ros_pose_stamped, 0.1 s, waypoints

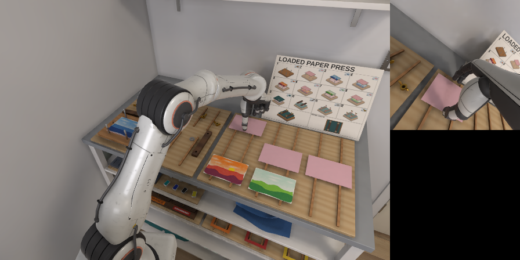R 711 -364 56, 1 0 -100, 94 -34 1, 93, tips 21 9 177, 34 123 178, 9 124 178, -14 57 94, -30 56 85. Base. Camera -159 -250 742, 75 12 -66, 11 -99 -5
pose: {position: {x: 0.7107, y: -0.3644, z: 0.0561}, orientation: {x: 0.817, y: 0.576, z: 0.004, w: 0.005}}
gripper: {position: 0.0928}
thumb: {thumb_x: 0.0212, thumb_y: 0.0092, thumb_z: 0.1768}
index: {index_x: 0.0337, index_y: 0.1230, index_z: 0.1782}
middle: {middle_x: 0.0092, middle_y: 0.1237, middle_z: 0.1780}
ring: {ring_x: -0.0139, ring_y: 0.0567, ring_z: 0.0938}
little: {little_x: -0.0304, little_y: 0.0559, little_z: 0.0846}
base: {forward: 0.0000, left: 0.0000, turn_left: 0.000}

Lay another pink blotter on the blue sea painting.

pose: {position: {x: 0.7102, y: -0.3641, z: 0.0460}, orientation: {x: 0.817, y: 0.576, z: 0.004, w: 0.005}}
gripper: {position: 0.0923}
thumb: {thumb_x: 0.0213, thumb_y: 0.0096, thumb_z: 0.1768}
index: {index_x: 0.0337, index_y: 0.1232, index_z: 0.1782}
middle: {middle_x: 0.0091, middle_y: 0.1233, middle_z: 0.1780}
ring: {ring_x: -0.0139, ring_y: 0.0566, ring_z: 0.0937}
little: {little_x: -0.0302, little_y: 0.0559, little_z: 0.0847}
